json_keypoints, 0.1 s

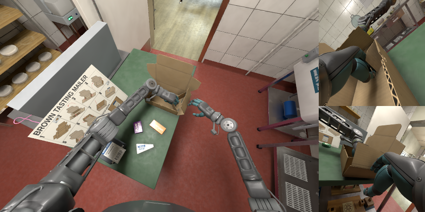R 502 -191 919, 29 47 -83, 70 49 52, 59, tips 15 9 124, 21 83 125, 4 84 125, -13 85 121. L 550 -69 877, 0 -40 -92, 31 87 -38, 0, tips 15 -43 121, 21 -58 125, 4 -58 125, -13 -54 122. Base. Head 5 66. Camera 220 5 1568, 41 3 -91, 8 -100 0
{"right": {"points": [467.2, -247.7, 1018.4, 474.5, -210.3, 897.9, 529.9, -171.4, 939.6], "thumb": [14.8, 9.3, 124.4], "index": [20.9, 83.3, 125.3], "middle": [4.2, 84.2, 125.1], "ring": [-12.5, 84.8, 121.4]}, "left": {"points": [549.3, -21.0, 986.8, 553.0, -60.6, 873.1, 546.7, -78.2, 880.8], "thumb": [15.4, -42.8, 121.4], "index": [21.1, -57.8, 124.9], "middle": [4.3, -58.2, 124.8], "ring": [-12.6, -54.5, 122.0]}, "base": [0.0, 0.0, 0.000], "head": [0.081, 1.152]}

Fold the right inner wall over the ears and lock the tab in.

{"right": {"points": [480.6, -220.3, 1037.7, 483.2, -192.9, 914.0, 538.5, -146.9, 952.1], "thumb": [14.9, 8.9, 124.4], "index": [22.4, 87.2, 126.0], "middle": [4.2, 84.1, 125.1], "ring": [-12.5, 85.0, 121.4]}, "left": {"points": [547.5, -21.4, 982.5, 552.3, -57.6, 867.4, 543.7, -81.6, 877.9], "thumb": [15.4, -34.8, 123.4], "index": [21.1, -57.7, 124.9], "ring": [-12.7, -54.6, 122.0]}, "base": [0.0, 0.1, 0.000]}
